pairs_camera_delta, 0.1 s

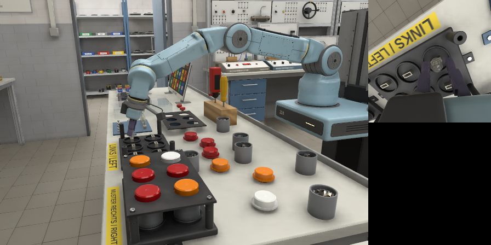R -179 31 919, -26 92 29, 4 -29 96, 27. Base. Camera 335, -3 -96 -28

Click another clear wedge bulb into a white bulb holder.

position x=-2 y=-32 z=+0 rotation rx=+0.1 ry=-0.1 rz=+0.0 | base forward=+0 left=+0 turn_left=+0.0
